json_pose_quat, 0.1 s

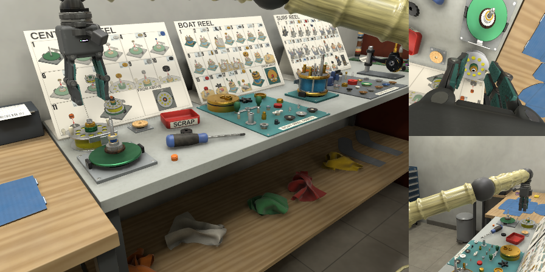R 970 -135 136, 0 0 -100, 74 67 0, 47. Base. Camera 641 521 313, 10 -91 -39, -100 -9 -3
{"arm": {"position": [0.970, -0.135, 0.136], "rotation": [0.001, 0.405, 0.914, 0.002], "gripper": 0.047}, "base": [0.000, 0.000, 0.000]}

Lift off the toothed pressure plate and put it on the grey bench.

{"arm": {"position": [0.937, -0.100, 0.145], "rotation": [-0.001, 0.405, 0.914, 0.001]}}
